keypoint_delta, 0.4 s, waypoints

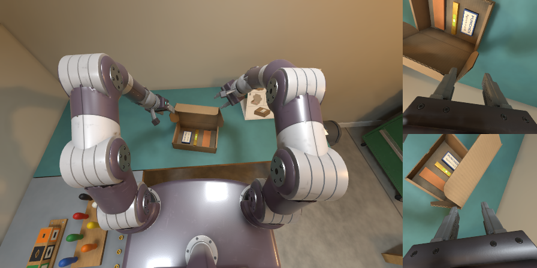R 92 581 524, -46 85 27, -56 -51 65, 46. L -174 631 503, 26 89 36, -96 26 6, 53. Base. Head -2 60. Camera 1625, 0 86 50, 100 0 0

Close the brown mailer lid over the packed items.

R555521517469494449511502523 L473497527535525419533467533 B500500500 E500499
